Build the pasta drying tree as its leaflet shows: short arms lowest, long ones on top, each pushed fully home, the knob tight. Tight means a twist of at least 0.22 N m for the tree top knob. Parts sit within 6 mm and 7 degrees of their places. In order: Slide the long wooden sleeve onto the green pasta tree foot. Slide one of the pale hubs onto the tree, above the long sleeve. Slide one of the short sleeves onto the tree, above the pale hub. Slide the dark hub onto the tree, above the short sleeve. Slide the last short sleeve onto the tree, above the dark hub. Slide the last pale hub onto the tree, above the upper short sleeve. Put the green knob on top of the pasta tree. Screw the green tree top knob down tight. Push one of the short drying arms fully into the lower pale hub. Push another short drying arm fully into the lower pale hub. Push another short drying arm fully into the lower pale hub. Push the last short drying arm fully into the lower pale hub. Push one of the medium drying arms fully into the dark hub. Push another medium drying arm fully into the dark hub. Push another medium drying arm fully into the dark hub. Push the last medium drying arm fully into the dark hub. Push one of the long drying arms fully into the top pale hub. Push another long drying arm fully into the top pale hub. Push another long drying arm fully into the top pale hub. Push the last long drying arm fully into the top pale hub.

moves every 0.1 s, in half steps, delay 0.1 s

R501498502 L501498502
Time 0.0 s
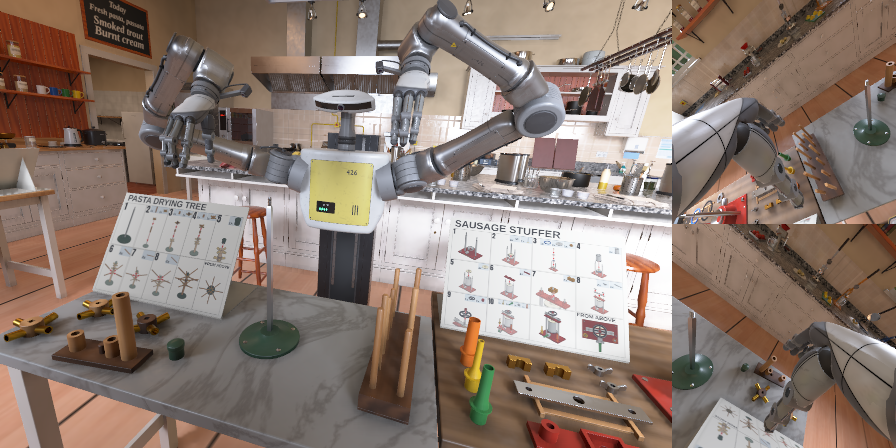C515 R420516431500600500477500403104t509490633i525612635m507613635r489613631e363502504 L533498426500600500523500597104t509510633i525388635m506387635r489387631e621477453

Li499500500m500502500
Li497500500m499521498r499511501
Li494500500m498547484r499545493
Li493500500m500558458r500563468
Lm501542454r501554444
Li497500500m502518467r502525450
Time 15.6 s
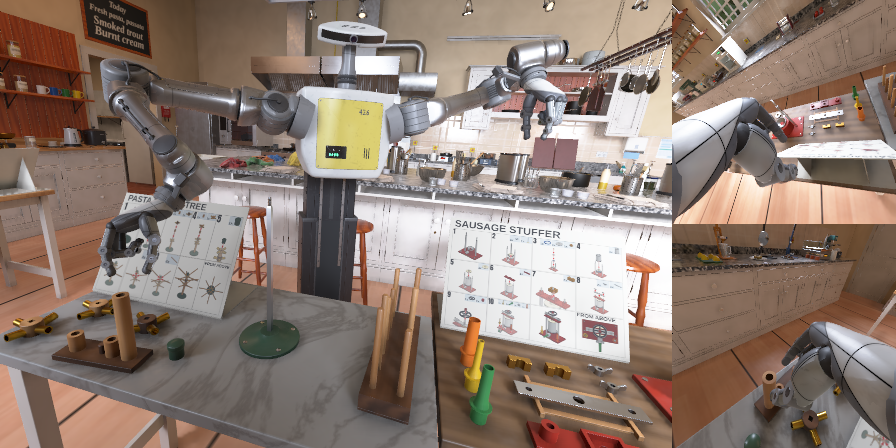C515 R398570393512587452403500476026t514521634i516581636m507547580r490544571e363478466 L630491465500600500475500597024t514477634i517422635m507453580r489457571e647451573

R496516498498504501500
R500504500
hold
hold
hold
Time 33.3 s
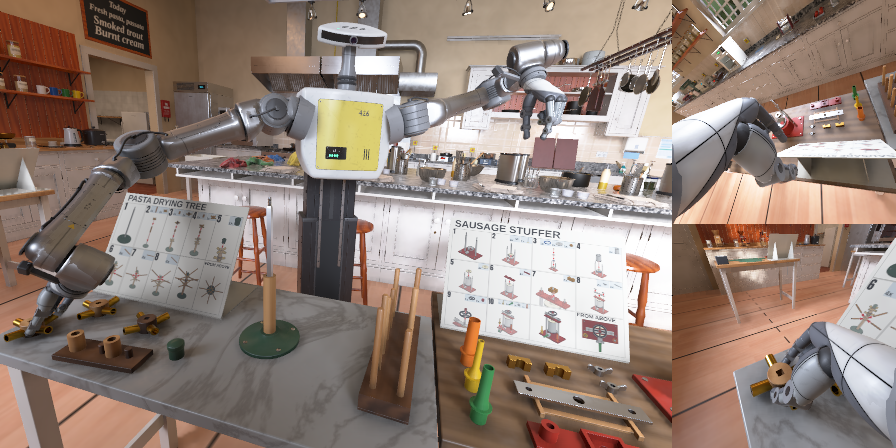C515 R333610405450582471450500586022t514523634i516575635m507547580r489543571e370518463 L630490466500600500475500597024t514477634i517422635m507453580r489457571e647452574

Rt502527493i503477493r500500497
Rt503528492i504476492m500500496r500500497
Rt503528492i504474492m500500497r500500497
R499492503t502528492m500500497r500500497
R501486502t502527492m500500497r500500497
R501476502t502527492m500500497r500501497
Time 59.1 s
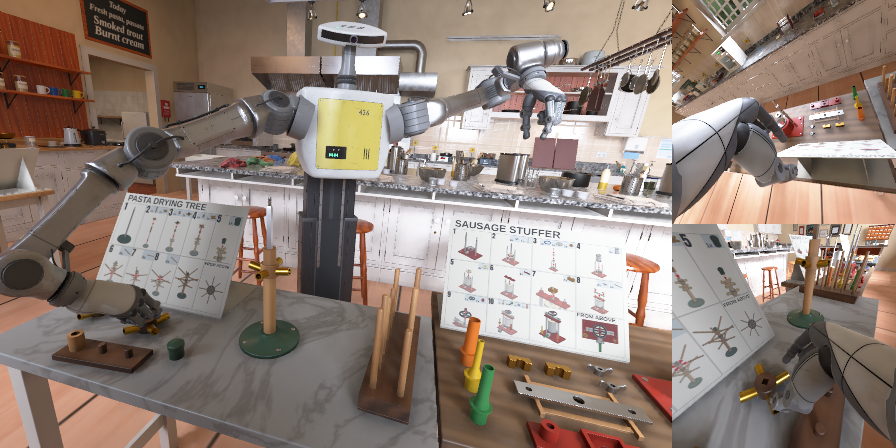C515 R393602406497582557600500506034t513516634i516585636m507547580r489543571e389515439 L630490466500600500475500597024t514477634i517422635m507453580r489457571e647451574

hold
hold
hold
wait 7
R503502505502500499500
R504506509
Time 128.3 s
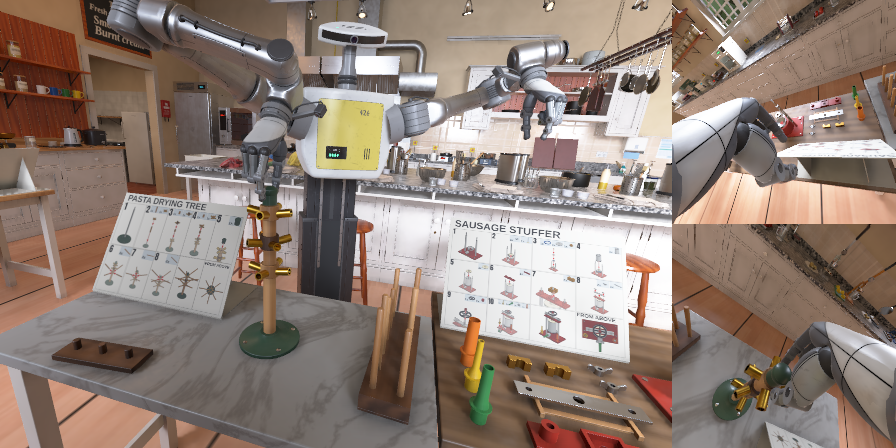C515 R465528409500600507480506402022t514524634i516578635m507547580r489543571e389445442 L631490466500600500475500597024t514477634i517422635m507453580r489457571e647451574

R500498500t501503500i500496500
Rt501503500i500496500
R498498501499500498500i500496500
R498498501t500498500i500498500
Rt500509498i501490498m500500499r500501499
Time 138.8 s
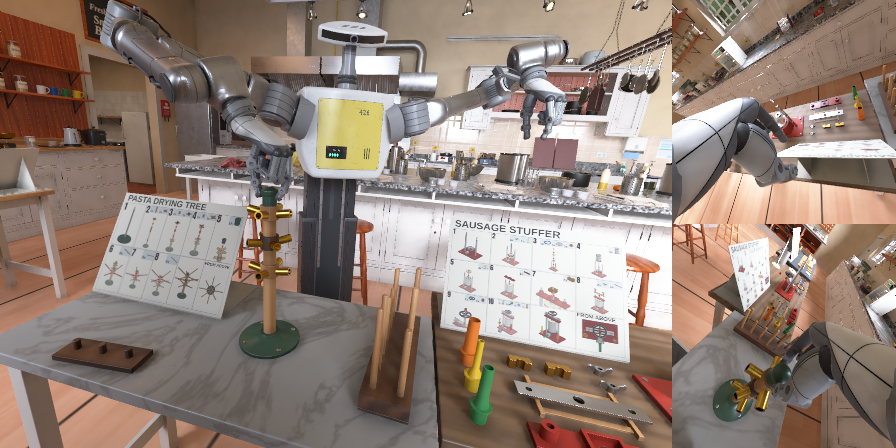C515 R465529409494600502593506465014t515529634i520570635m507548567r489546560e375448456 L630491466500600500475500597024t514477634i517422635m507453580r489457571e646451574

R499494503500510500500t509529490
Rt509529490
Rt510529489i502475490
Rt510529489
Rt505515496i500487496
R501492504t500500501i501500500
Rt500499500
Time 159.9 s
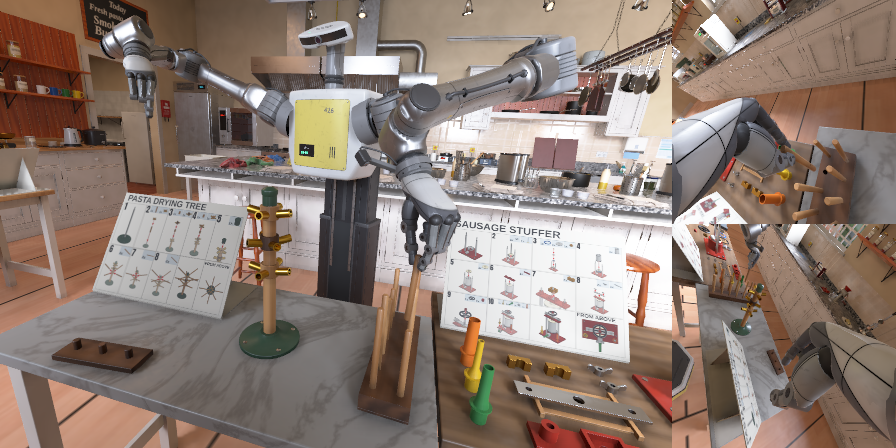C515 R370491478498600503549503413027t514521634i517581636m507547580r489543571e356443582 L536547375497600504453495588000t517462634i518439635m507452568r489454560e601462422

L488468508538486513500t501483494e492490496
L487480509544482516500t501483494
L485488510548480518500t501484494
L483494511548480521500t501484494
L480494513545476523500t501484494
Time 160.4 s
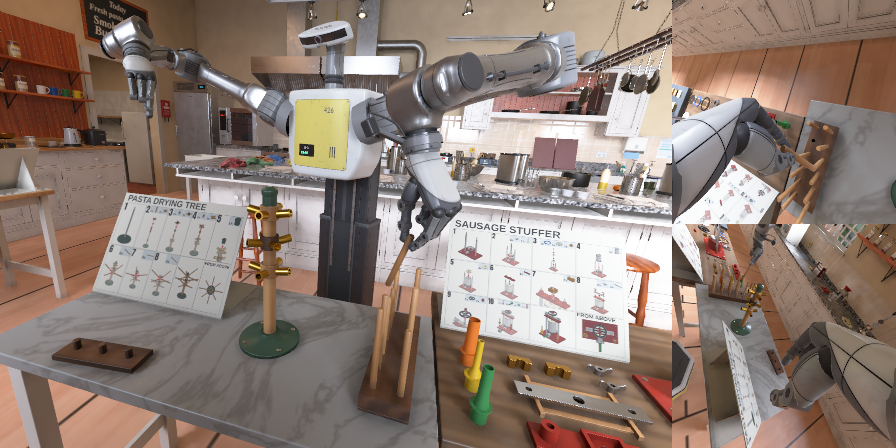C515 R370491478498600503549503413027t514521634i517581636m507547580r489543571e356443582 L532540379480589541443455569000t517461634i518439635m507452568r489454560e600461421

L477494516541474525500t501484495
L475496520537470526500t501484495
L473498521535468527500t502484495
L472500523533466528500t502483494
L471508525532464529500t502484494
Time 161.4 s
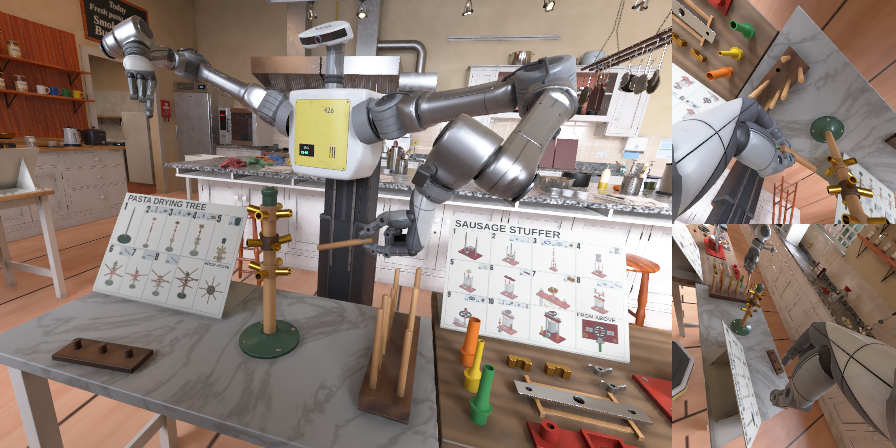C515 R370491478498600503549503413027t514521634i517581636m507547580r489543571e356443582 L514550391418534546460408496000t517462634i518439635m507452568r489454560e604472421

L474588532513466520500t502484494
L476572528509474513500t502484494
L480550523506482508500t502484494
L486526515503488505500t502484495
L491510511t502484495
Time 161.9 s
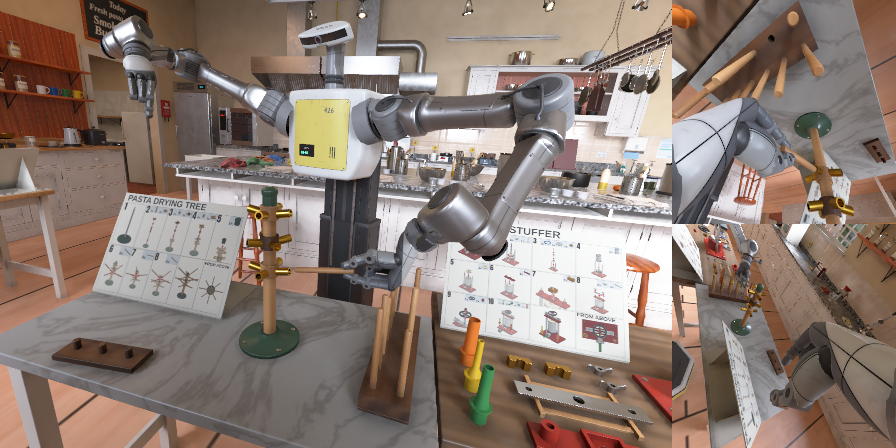C515 R370491478498600503549503413027t514521634i517581636m507547580r489543571e356443582 L508565396407520531474405481000t517461634i518439635m507452568r489454560e604480421

Lt502484495
Lt502484494
L501500502t502484494
Lt502484494
Lt502484495
hold
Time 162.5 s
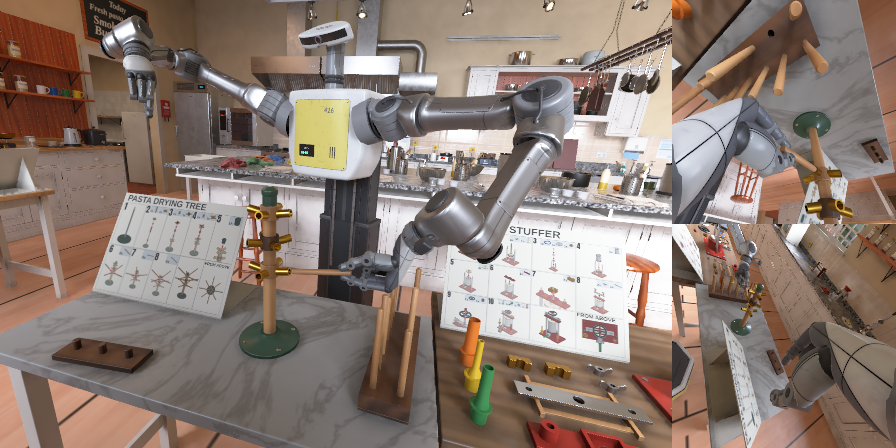C515 R370491478498600503549503413027t514521634i517581636m507547580r489543571e356443582 L507565396407520530474405481000t517461634i518439635m507452568r489454560e604480421

hold
L499498506
L496500508499500498500
L497500509
L497498509499498498500
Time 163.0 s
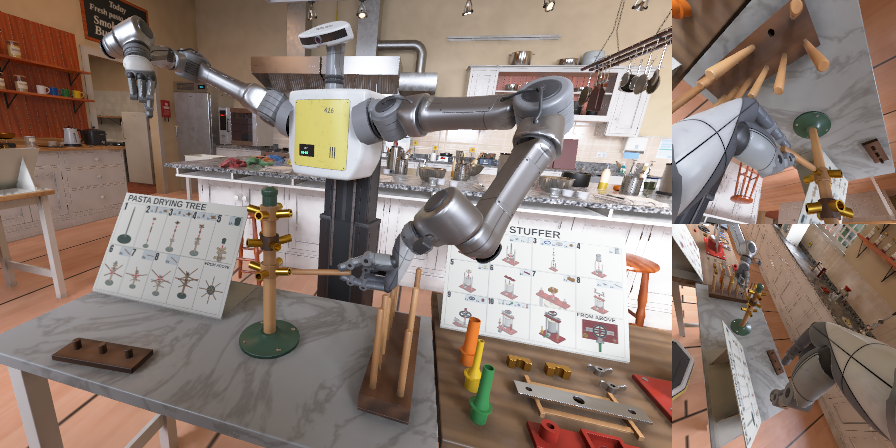C515 R370491478498600503549503413027t514521634i517581636m507547580r489543571e356443582 L506566397407521530473406481000t517462634i518439635m507452568r489454560e604480421

L497498507
hold
hold
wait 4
L499498503
L498498504
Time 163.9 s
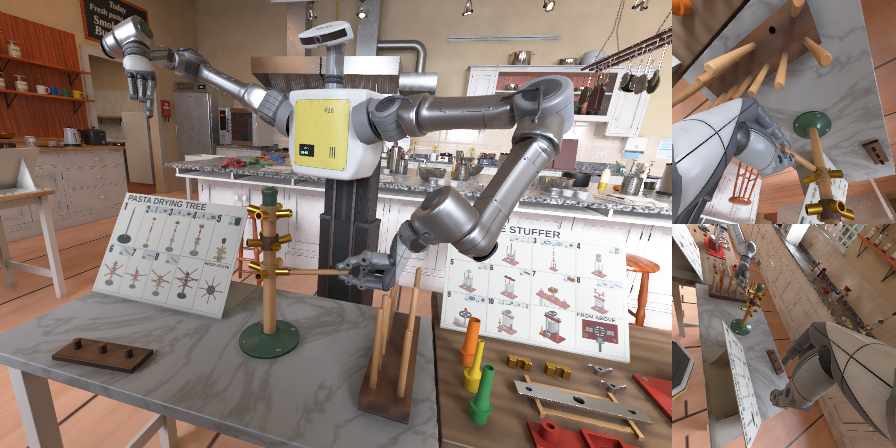C515 R370491478498600503549503413027t514521634i517581636m507547580r489543571e356443582 L506566397407521529473406481000t517462634i518439635m507452568r489454560e604480421

L495500503
L495500503501500502500
L495500503
hold
hold
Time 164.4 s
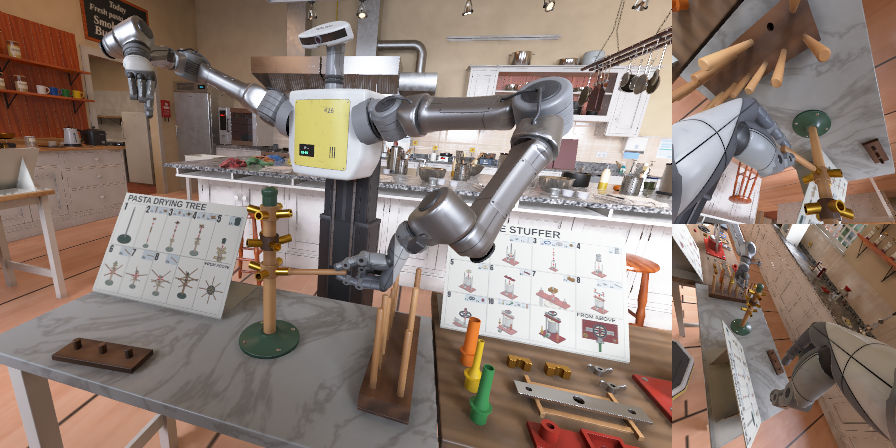C515 R370491478498600503549503413027t514521634i517581636m507547580r489543571e356443582 L505566398407520529473406481000t517462634i518439635m507452568r489454560e604481421

hold
L498498504
L493500504
L486500507
L481502508
L478502507499500503500
L480502509
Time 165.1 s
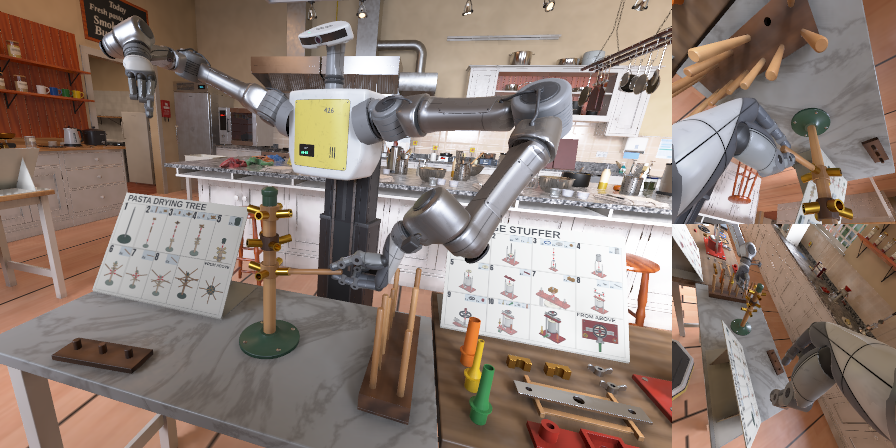C515 R370491478498600503549503413027t514521634i517581636m507547580r489543571e356443582 L502567399407520529474406481000t517462634i518439635m507452568r489454560e602482419

L486502507
L491500504
L495498503
hold
hold
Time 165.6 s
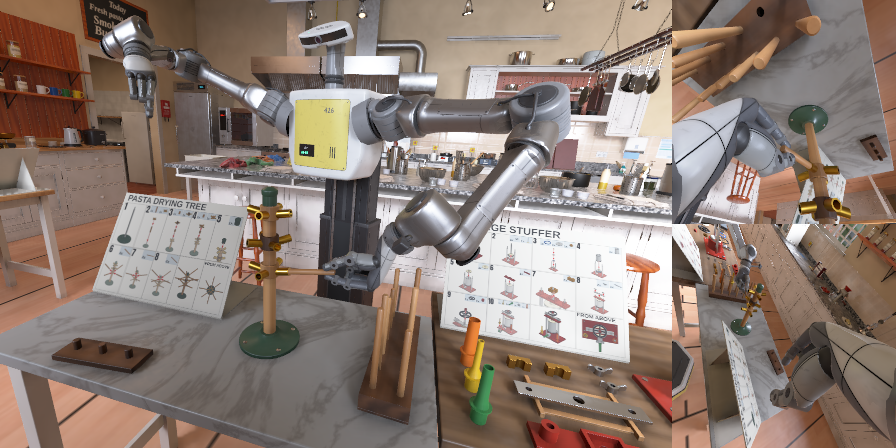C515 R370491478498600503549503413027t514521634i517581636m507547580r489543571e356443582 L499567399406519529475405481000t517462634i518439635m507452568r489454560e601483419

hold
L498500504t501492498i501508497
Lt500501500i500501500
L498502504i500499500
hold
L499502503t500500499i500499500
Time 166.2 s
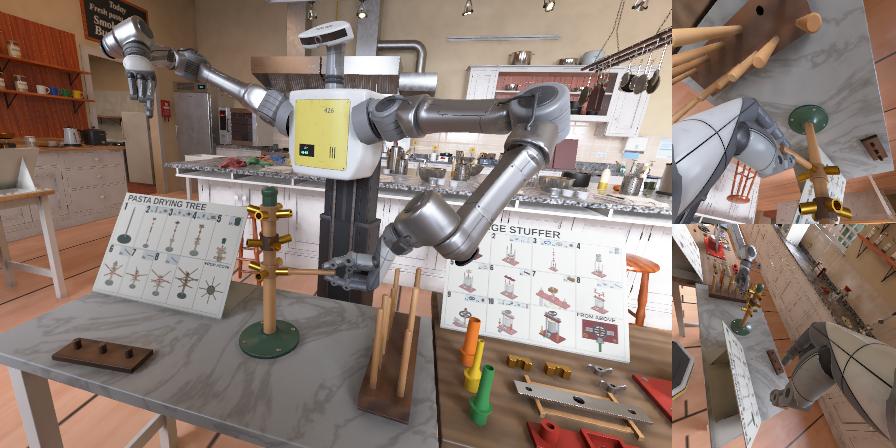C515 R370491478498600503549503413027t514521634i517581636m507547580r489543571e356443582 L499568400406519529475405481003t516464634i518438636m507452568r489454560e601484418

Lt500501500i500499500
L506498501t499505500i499495500m500500501r500500501
L511494498t499507500i499491499m500500502r500502505
L519490497t499505500i499493500m500501508r500501506
L528486495502500499500i499496500m500501505r500501506
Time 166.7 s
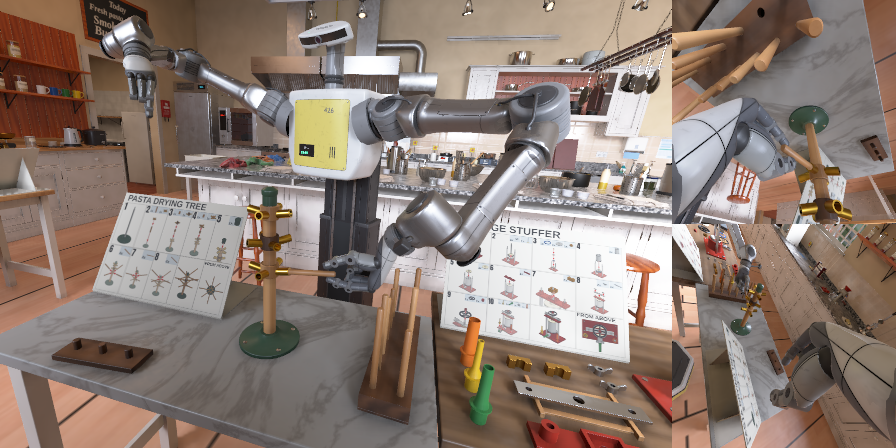C515 R370491478498600503549503413027t514521634i517581636m507547580r489543571e356443582 L500567399406519529475405481011t515469634i517431635m507452569r489455563e602483419

L540476499508500497500m500501508r500501506
L550468502515498494500m500500506r500501505
L557458512525494490500
L559452520534492489500
L562452528542490486500m500500501
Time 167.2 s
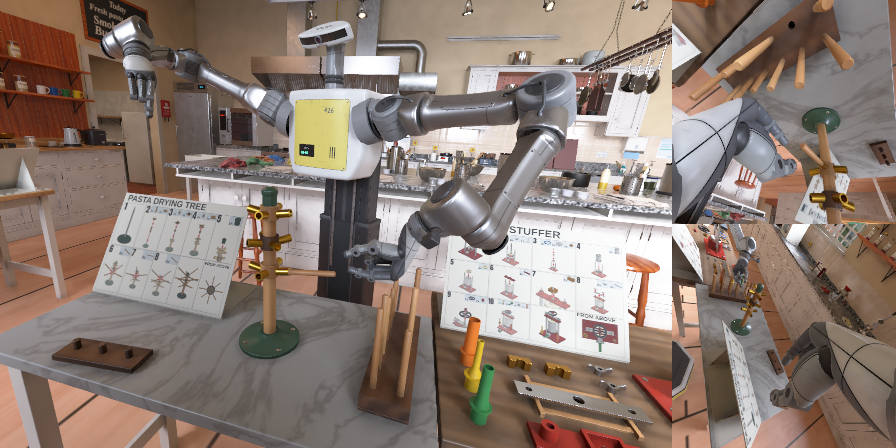C515 R370491478498600503549503413027t514521634i517581636m507547580r489543571e356443582 L512560400406521529470410467013t515470634i517429636m507453579r489456571e606477423

L564456534548490485500
L569466538551490483500
L570476540553490481500
L571488541553490481500
L571498541553490481500
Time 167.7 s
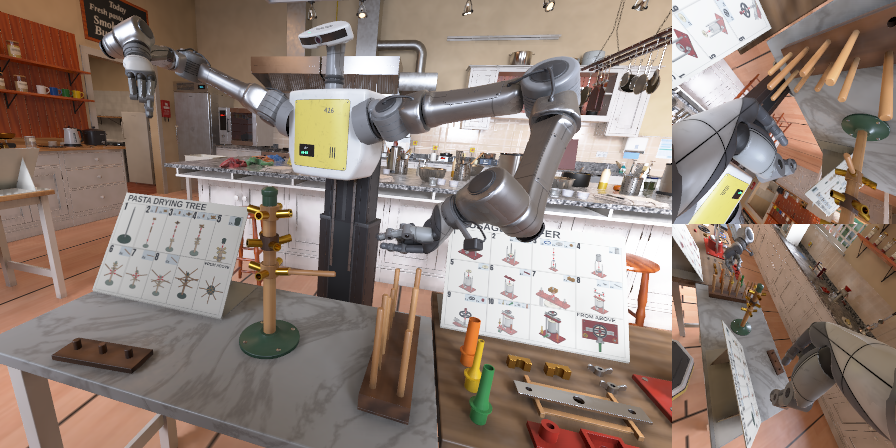C515 R370491478498600503549503413027t514521634i517581636m507547580r489543571e356443582 L531551410407523528464442428013t515470634i516429636m507453580r489456571e612469430

L571506541551488483500
L568512541551488483500
L563520537549490484500e497518492
L556530532546492486500r500500501
L542540527537494487500
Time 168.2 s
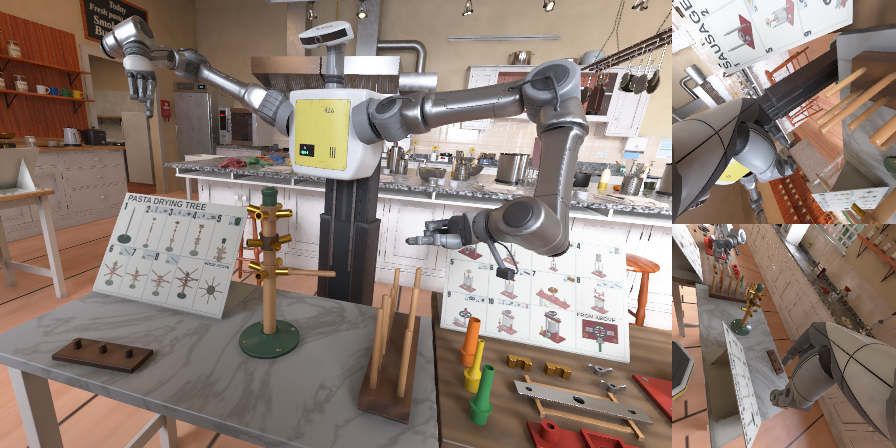C515 R370491478498600503549503413027t514521634i517581636m507547580r489543571e356443582 L547554418408525529466480408013t515470634i516429636m507453580r489456571e613470431

L533552521528494491500
L520560515517496493500
L511564509509498496500
L503558505
L499548503
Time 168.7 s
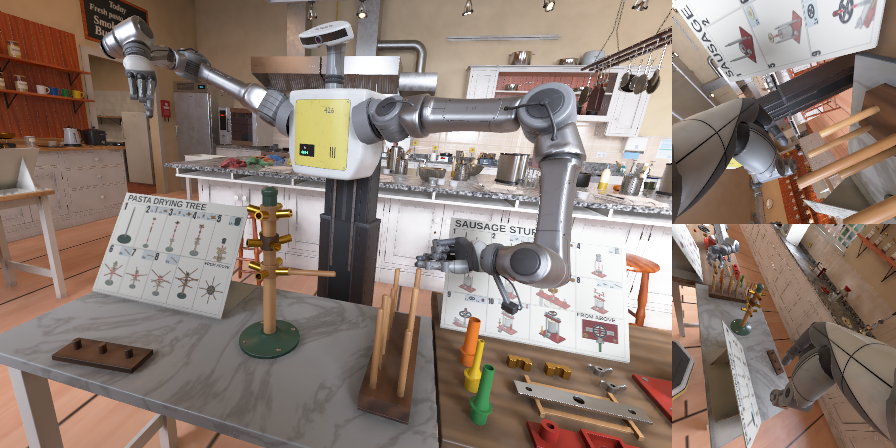C515 R370491478498600503549503413027t514521634i517581636m507547580r489543571e356443582 L553570422408525530469500405013t515470634i516429636m507453580r489456572e610484426

L499532503
L499518503
L499508503
hold
hold
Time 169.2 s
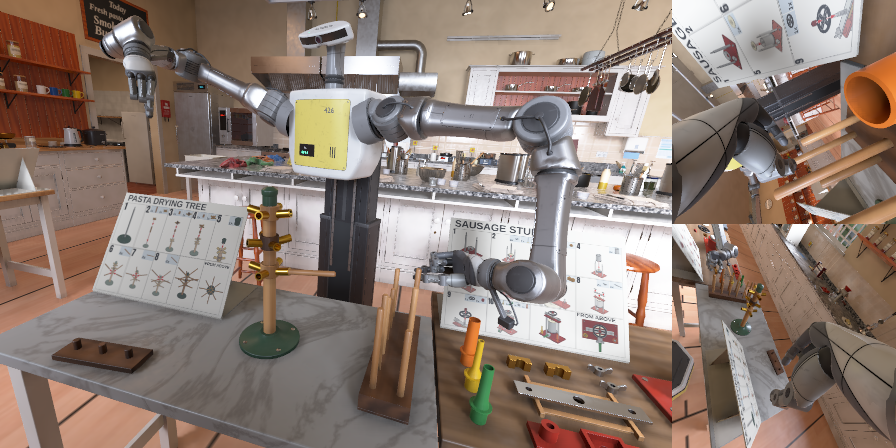C515 R370491478498600503549503413027t514521634i517581636m507547580r489543571e356443582 L553575422408526530469500405013t515470634i516429636m507453580r489456572e608488425

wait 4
L502504503
L502510503
L502520503
L502528503499500498500
L501534504e485522488
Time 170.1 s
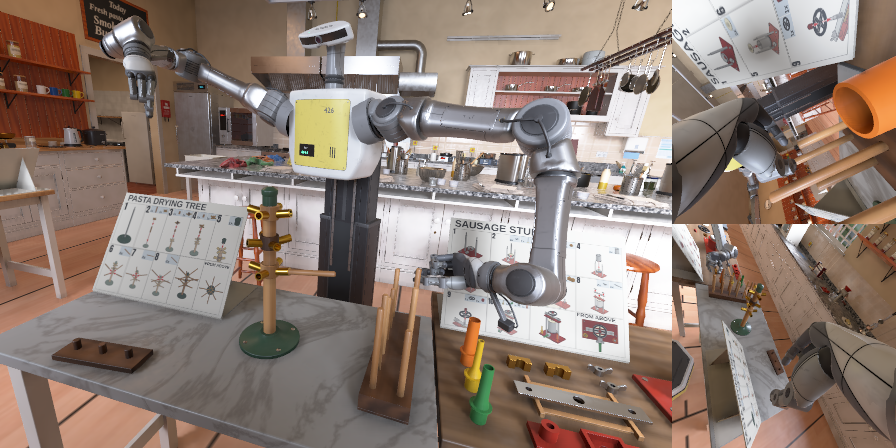C515 R370491478498600503549503413027t514521634i517581636m507547580r489543571e356443582 L553578422408526530469500405013t515470634i516429636m507453580r489456572e608490425

L501534504t500498500i500502500e485524488
L499524503i500503499
L499516503t501492498i501508498m500500499r500500498
L499506503t500499500i499500500m500500501r500501500
Lt500495499i500504499m500500499r500500499
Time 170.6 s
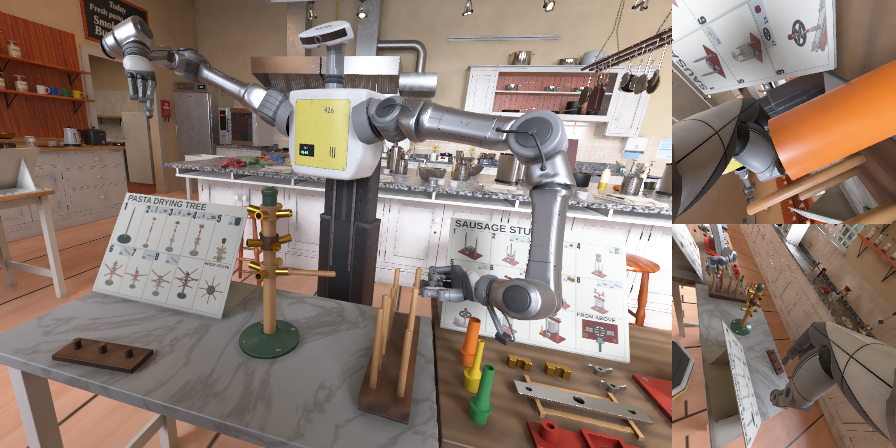C515 R370491477498600503549503413027t514521634i517581636m507547580r489543571e356443582 L553585422408526530469500405008t516467634i517432635m507453580r489456571e606495423

Lt500491498i501509498m500500497r500500497
Lt499500500i500501500m499500500r500500501
Lt499505501i499495501r500500501
Lt499500500i500499500m500500502
Lt500491498i501508498m500500498r500499497
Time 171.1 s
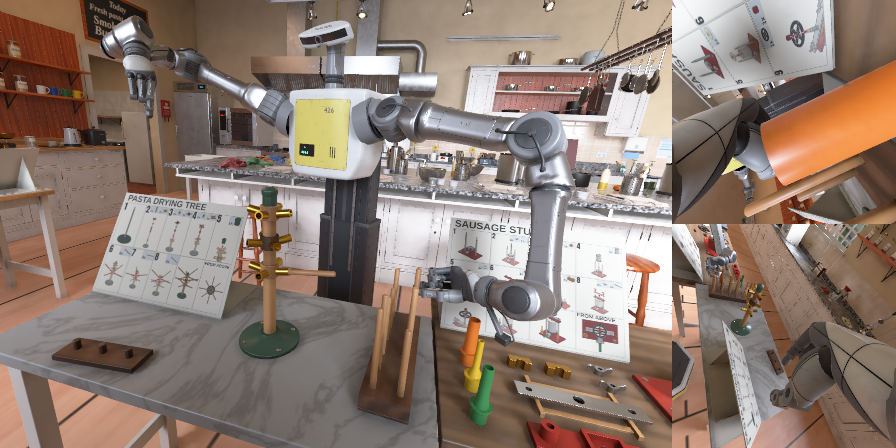C515 R370491478498600503549503413027t514521634i517581636m507547580r489543571e356443582 L553586422408526530469500405004t516464633i517435635m506453579r489457571e606496423

Lt501483495i502515495m500500496r500500497
Lt499503501i499495501m500500501r500500501
Lt499499500i500501500m500500502r500501502
Lt500492498i501507498m500500499r500500499
Lt501485495i502514495r500500497
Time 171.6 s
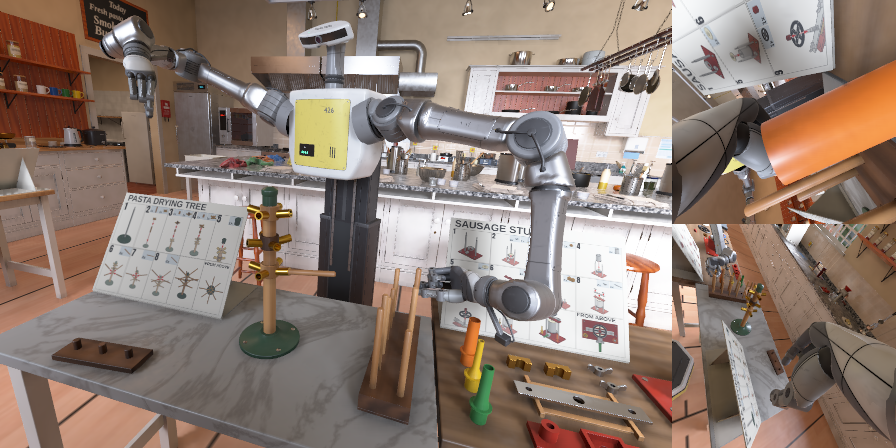C515 R370491478498600503549503413027t514521634i517581636m507547580r489543571e356443582 L553586422408526530469500405002t517462633i517436634m507453579r489457571e606496423

Lt501486495i502512496m500500496r500500497
Lt501486496i502512496m500500497r500500497
Lt501487496m500500497r500500497
Lt501487496i502513496m500500497r500500497
Lt501486495m500500497r500499497
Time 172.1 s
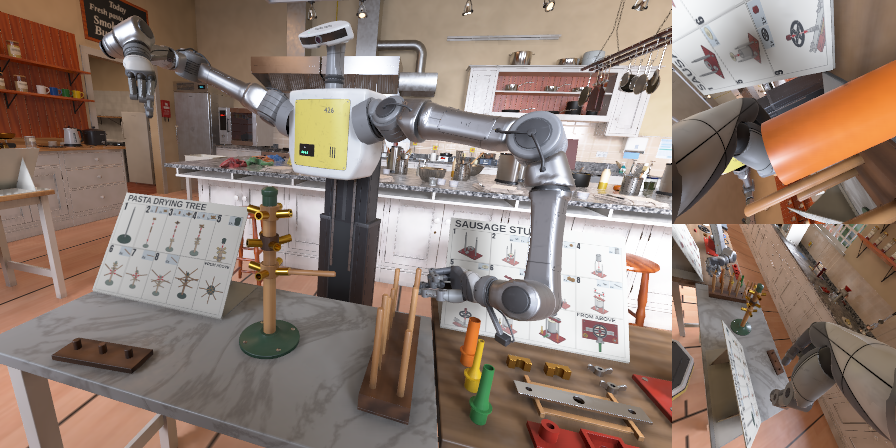C515 R370491478498600503549503413027t514521634i517581636m507547580r489543571e356443582 L553586422408526530469500405000t517460633i517437634m507453574r489456565e606496423

Lt501486495i502514495m500500497r500499497
Lt501486495m500500497
Lt501486495m500500497r500499498
L501494502t501486495m500499497
L501486502t501486495r500499499
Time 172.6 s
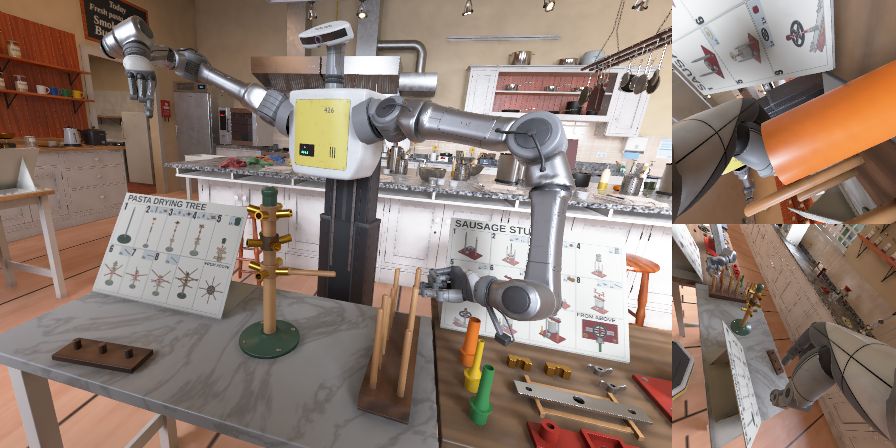C515 R370491478498600503549503413027t514521634i517581636m507547580r489543571e356443582 L553585422408526530469500405000t517460633i517437635m507452569r489455561e606495423

L499474503t501486495r500499499
L499456503t501486495
L501438502t501486495
L501420502t501486495
L499406503t501486495
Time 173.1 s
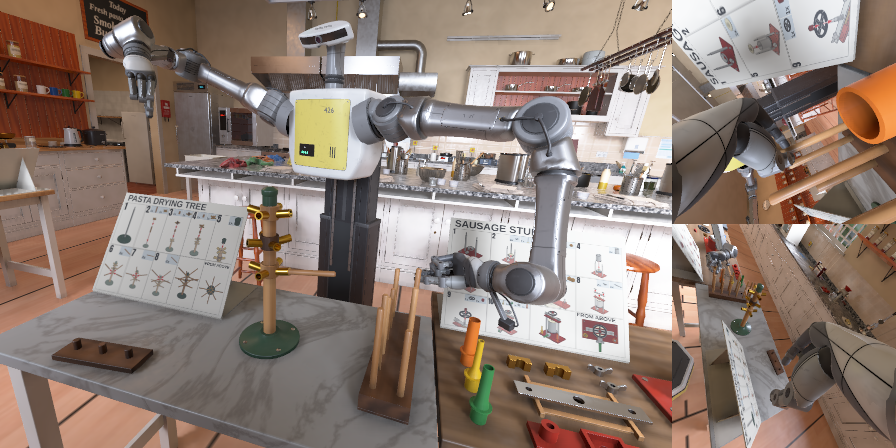C515 R370491478498600503549503413027t514521634i517581636m507547580r489543571e356443582 L553573422408527530469500405000t517460633i517437635m507452568r489454560e609485426

L499400503t501486495
L497400499503500501500t501486495
L488406493505498497500t501486495
L474418486509496492500t501486495
L454432475513492487500t501486495
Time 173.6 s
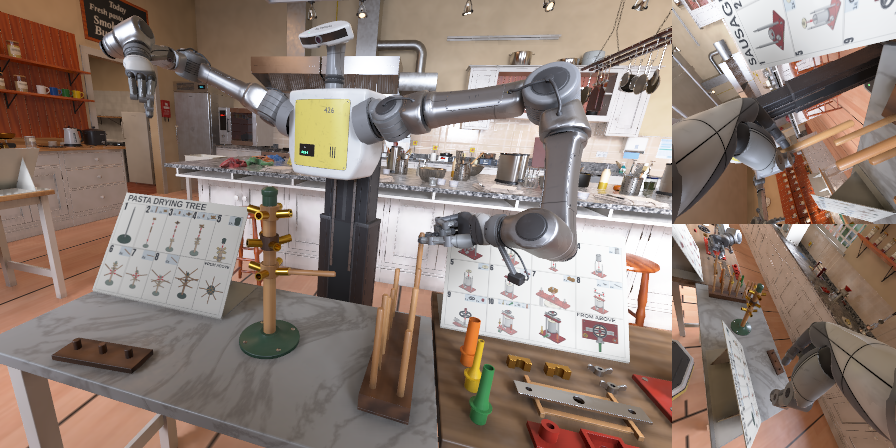C515 R370491478498600503549503413027t514521634i517581636m507547580r489543571e356443582 L551549421409530529471503404000t517460633i517438635m507452568r489454560e614469433

L434446463521488481500t501486495
L413460450527484472500t501486495
L399472443529480468500t501486495e465524456
L392480440531478467500t501486495e454526446
L388486438532478469500t501486495
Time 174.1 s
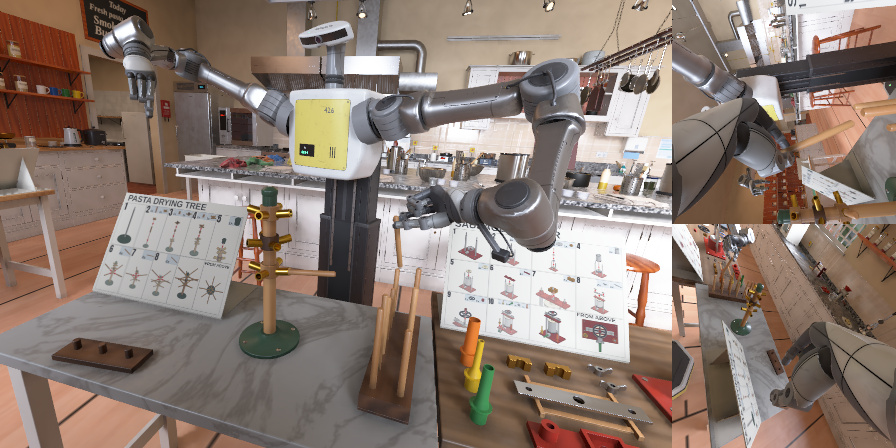C515 R370491477498600503549503413027t514521634i517581636m507547580r489543571e356443582 L529540407415546525489530405000t517460633i517438635m507452568r489454560e607472425

L388488438530478470500t501486495
L388490438530476473500t501486495
L387492436530476473500t501486495
L387496436530476473500t501486495
L389500435528476474500t501486495e418526447
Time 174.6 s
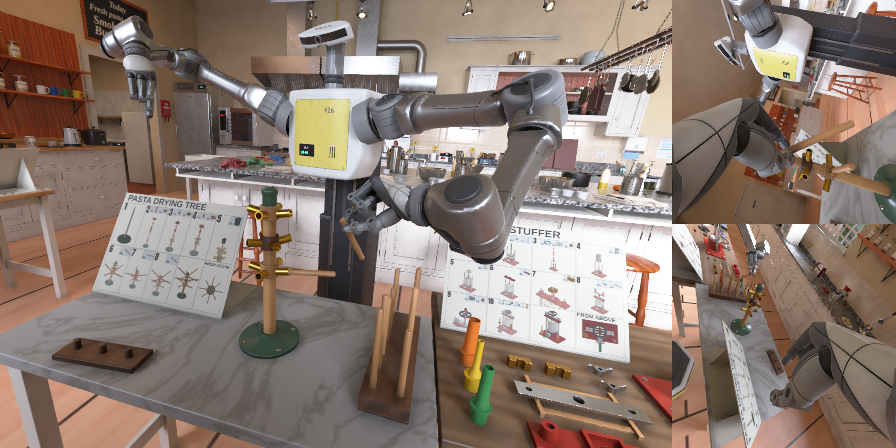C515 R370491478498600503549503413027t514521634i517581636m507547580r489543571e356443582 L503539392424560525514553416000t517460633i517438635m507452568r489454560e595479413

L391508436528476474500t501486495e412528451
L394518439529476475500t501486495e405536453
L399534443529476478500t501486495e404542461
L403550445529474478500t501486495e400550466
L407562447529474478500t501486495e399562476
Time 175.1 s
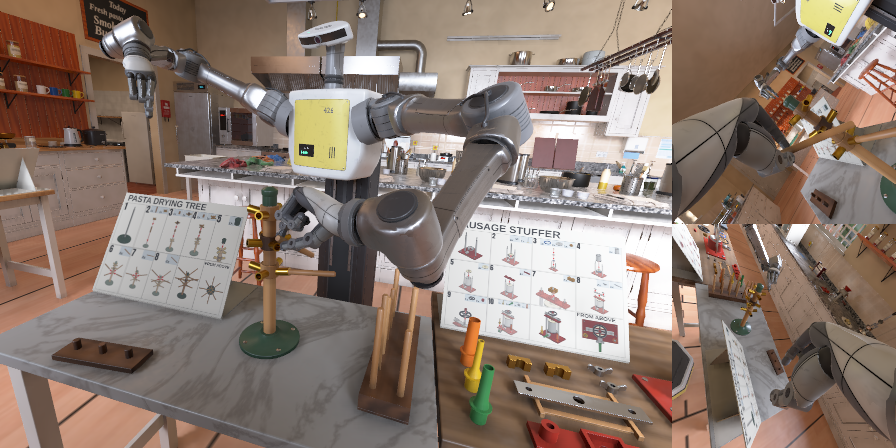C515 R369491478498600503549503413027t514521634i517581636m507547580r489543571e356443582 L476544376433568529541567438000t517460633i517438635m507452568r489454560e572487401

L410570449528476481500t500486495
L422568459525478483500t500486495
L436560473520480487500t500486495
L454548490514484488500t500486495
L475534502509488492500t500486495
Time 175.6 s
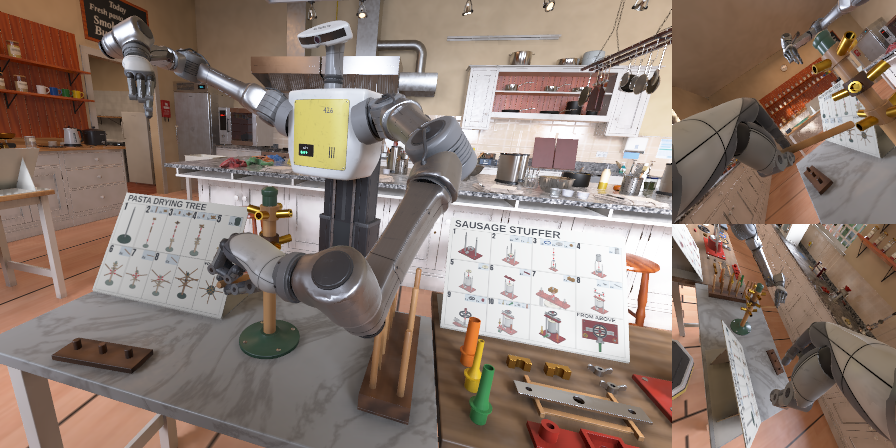C515 R369491478498600503549503413027t514521634i517581636m507547580r489543571e357443582 L456560366438571535561571464000t517460633i517438635m507452568r489454560e547503398

L490520509504492495500t500486495
L501510512502496499500t500486495
L502504511t500486495
Lt500486495
L502500503t500486495
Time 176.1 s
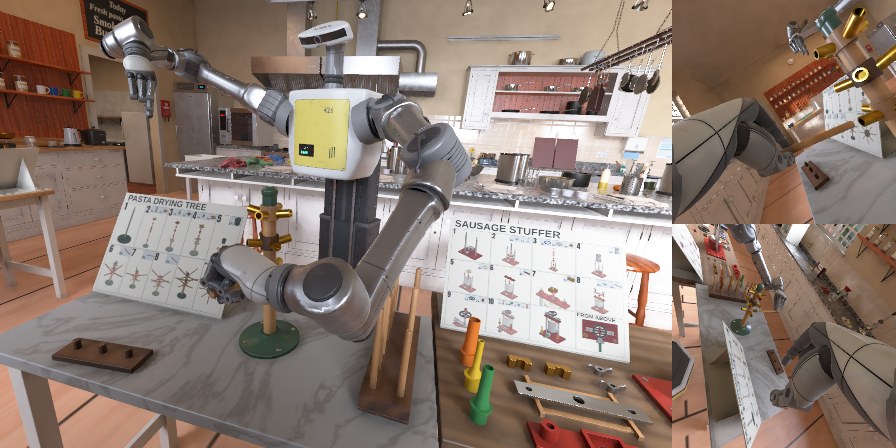C515 R370491478498600503549503413027t514521634i517581636m507547580r489543571e357443583 L453564368439571535564570469000t517460633i517438635m507452568r489454560e546506399

Lt500486495
Lt500486495
Lt500486495
Lt500486495
Lt500486495
Lt500486495
Lt500486495
Lt500486495
L503498505t500486495
L507500507t500486495
L508500509t500486495
L508500509502500499500t500486495
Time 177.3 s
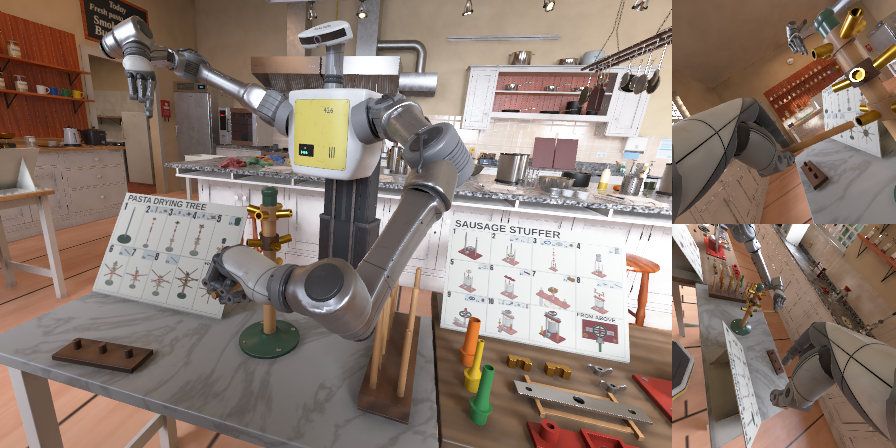C515 R369491478498600503549503413027t514521634i517581636m507547580r489543571e357443582 L454565369439571535564570469000t517460633i517438635m507452568r489454560e547506399

L507500507t500486495
L504500507t500486495
Lt500486495
Lt500486495
Lt500486495
Lt500486495
Lt500486495
Lt500486495
Lt500486495
Lt500486495
Lt500486495
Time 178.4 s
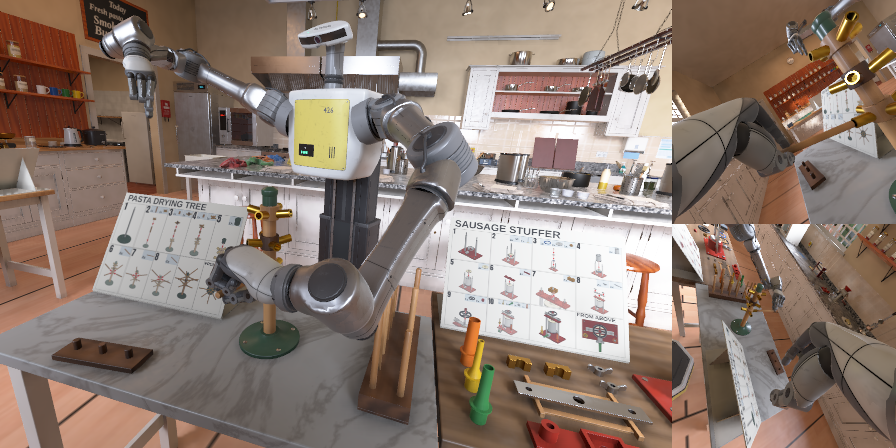C515 R369491478498600503549503413027t514521634i517581636m507547580r489543571e357443582 L455565369439571535565570470000t517460633i517438635m507452568r489454560e548506399

Lt500486495
L502498503t500486495
L503498505t500486495
L506500508t500486495
L506500508t500486495
L504498507t500486495
L503498505t500486495
L502498503t500486495
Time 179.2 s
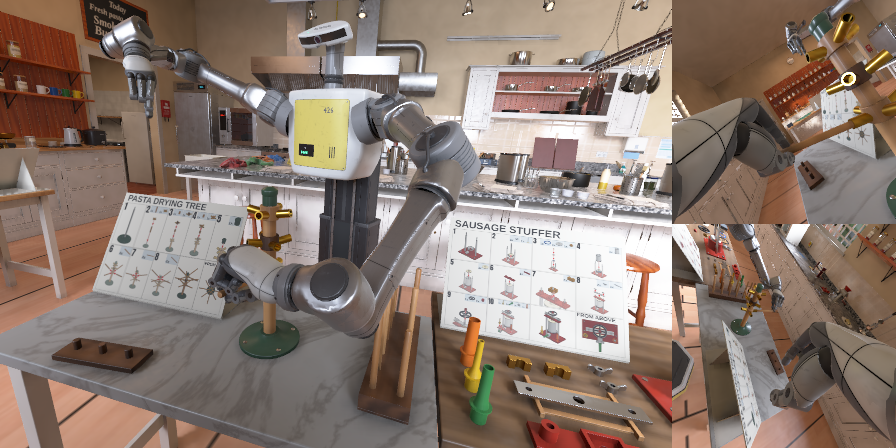C515 R370491478498600503549503413027t514521634i517581636m507547580r489543571e357443582 L455565371439571535565570470000t517460633i517438635m507452568r489454560e550505399

Lt500486495
Lt500486495
Lt500486495
L501498504t500486495
L503498508t500486495
L505500511t500486495
